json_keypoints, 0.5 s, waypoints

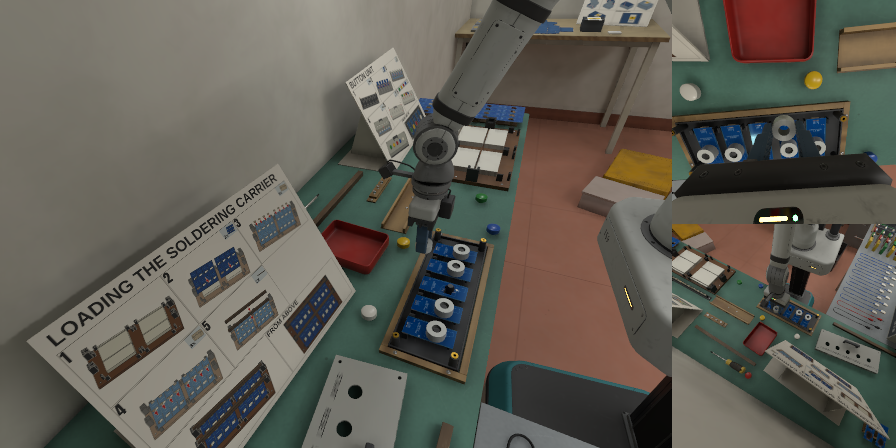R 498 30 879, 0 0 -100, -11 -99 0, 32. Base. Camera 451 613 1370, 30 -73 -61, -94 -33 -6
{"arm": {"points": [497.2, 30.6, 999.4, 500.7, 56.1, 879.4, 494.8, 4.3, 879.5]}, "base": [0.0, 0.0, 0.000]}

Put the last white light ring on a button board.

{"arm": {"points": [436.3, 86.8, 986.3, 438.9, 109.8, 866.3, 433.7, 64.1, 866.2]}}
